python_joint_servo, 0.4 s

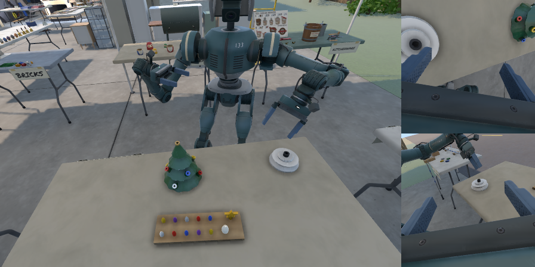R joints 28 26 10 118 -72 89 -34, 400 -155 310, 12 98 -14, 99 -12 3, 110. L joints 62 68 -51 107 -89 73 40, 496 274 179, 36 -41 -84, 1 -90 44, 110. Torso joints 314. Base. Camera 1118 149 659, -72 -23 -66, -27 96 -4
right.servo_j([0.493, 0.462, 0.177, 2.055, -1.261, 1.552, -0.585])
right.gripper.move(0.110)
left.servo_j([1.080, 1.178, -0.887, 1.870, -1.549, 1.281, 0.705])
left.gripper.move(0.110)
torso.move(0.314)
base.move(0.000, 0.000, 0.000)

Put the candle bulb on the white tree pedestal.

right.servo_j([0.482, 0.459, 0.179, 2.056, -1.263, 1.553, -0.595])
left.servo_j([1.199, 1.213, -1.072, 1.859, -1.653, 1.247, 0.864])
torso.move(0.317)
